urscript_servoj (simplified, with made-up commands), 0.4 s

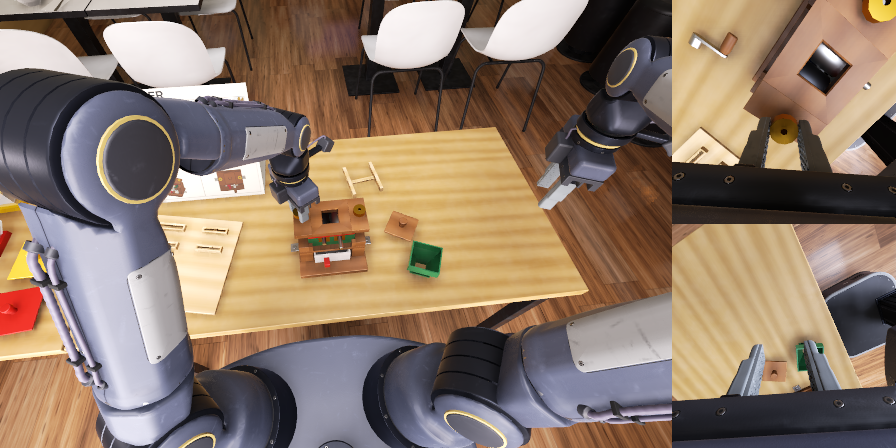R joints -52 -1 -74 98 -20 76 95, 343 -419 298, -1 0 -100, -92 39 1, 40. L joints -43 41 -23 97 -4 53 148, 442 29 166, 0 -1 -100, -86 -52 1, 28. Torso joints 494. Base. Camera 41 -9 734, 53 -6 -84, -11 -99 0
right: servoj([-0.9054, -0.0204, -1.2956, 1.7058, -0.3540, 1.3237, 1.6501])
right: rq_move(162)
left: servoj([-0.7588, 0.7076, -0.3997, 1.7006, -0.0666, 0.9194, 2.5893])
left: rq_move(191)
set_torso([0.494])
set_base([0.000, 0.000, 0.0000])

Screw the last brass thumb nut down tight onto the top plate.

right: servoj([-0.9050, -0.0197, -1.2962, 1.7065, -0.3533, 1.3226, 1.6494])
left: servoj([-0.7405, 0.7233, -0.3844, 1.7147, -0.0738, 0.8860, 2.5937])
left: rq_move(254)
